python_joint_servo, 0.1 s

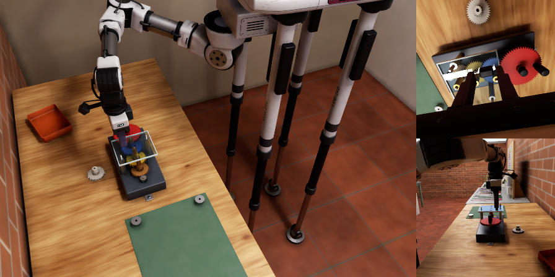R joints 38 102 -85 121 102 -89 76, 616 162 990, 1 0 -100, 12 -99 0, 35. Torso joints 659. Base. Camera 592 1016 1850, -20 -66 -73, -96 28 1
arm.servo_j([0.671, 1.774, -1.478, 2.115, 1.786, -1.546, 1.333])
arm.gripper.move(0.035)
torso.move(0.659)
base.move(0.000, 0.000, 0.000)

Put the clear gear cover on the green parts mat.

arm.servo_j([0.669, 1.758, -1.500, 2.122, 1.760, -1.533, 1.337])
torso.move(0.660)
